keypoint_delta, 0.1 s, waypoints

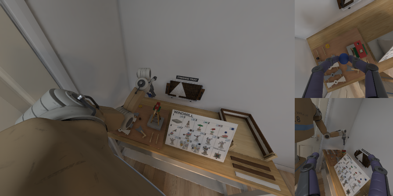R 447 268 -31, -63 7 77, 73 -30 62, 126, tips 0 -74 146, 0 74 147. L 19 477 585, 15 93 35, 74 12 -66, 19, tips 0 18 146, 0 -18 146. Base. Head 48 41. Camera 814, 0 66 75, 100 0 0

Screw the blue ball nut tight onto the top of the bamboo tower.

R501500499 L570516502463513450482521431t500488495i500520492 B500500500 E496500
